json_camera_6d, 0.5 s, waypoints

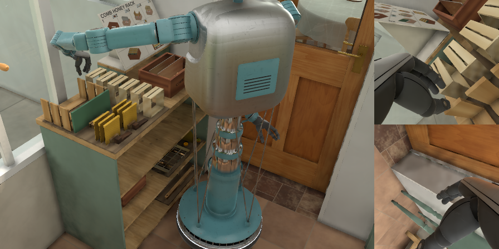R 435 78 1995, 37 88 -31, 76 -10 64, 96, tips 15 -12 123, 21 106 124, 4 106 125. L -497 -254 1804, -12 76 63, -51 50 -70, 20, tips 15 -29 125, 24 -64 126, 7 -64 126. Base. Camera 1822, 3 -81 -58
{"right": {"position": [0.435, 0.078, 1.995], "rotation": [-0.531, 0.472, 0.704, 0.762, -0.097, 0.640], "gripper": 0.096, "thumb": [0.015, -0.012, 0.123], "index": [0.021, 0.106, 0.124], "middle": [0.004, 0.106, 0.125]}, "left": {"position": [-0.497, -0.254, 1.804], "rotation": [0.853, 0.408, -0.326, -0.508, 0.498, -0.703], "gripper": 0.020, "thumb": [0.015, -0.029, 0.125], "index": [0.024, -0.064, 0.126], "middle": [0.007, -0.064, 0.126]}, "base": [0.000, 0.000, 0.000]}

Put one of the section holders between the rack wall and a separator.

{"right": {"position": [0.435, 0.079, 1.995], "rotation": [-0.531, 0.472, 0.704, 0.762, -0.097, 0.640], "gripper": 0.096, "thumb": [0.015, -0.012, 0.123], "index": [0.021, 0.106, 0.124], "middle": [0.004, 0.106, 0.125]}, "left": {"position": [-0.510, -0.237, 1.813], "rotation": [0.847, 0.417, -0.330, -0.515, 0.486, -0.706], "gripper": 0.020, "thumb": [0.015, -0.029, 0.125], "index": [0.024, -0.064, 0.126], "middle": [0.007, -0.064, 0.126]}, "base": [0.000, 0.000, 0.000]}
